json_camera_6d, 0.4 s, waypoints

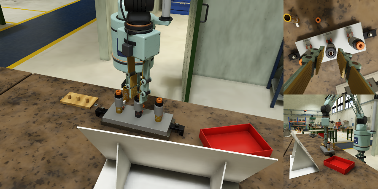R -13 -3 895, -1 84 54, 73 38 -57, 38. Camera 624, 1 -84 -54
{"arm": {"position": [-0.013, -0.003, 0.895], "rotation": [0.682, -0.389, 0.619, 0.731, 0.379, -0.568], "gripper": 0.038}}

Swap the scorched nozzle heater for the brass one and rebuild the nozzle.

{"arm": {"position": [-0.012, -0.003, 0.895], "rotation": [0.988, -0.073, 0.138, 0.155, 0.537, -0.829], "gripper": 0.038}}
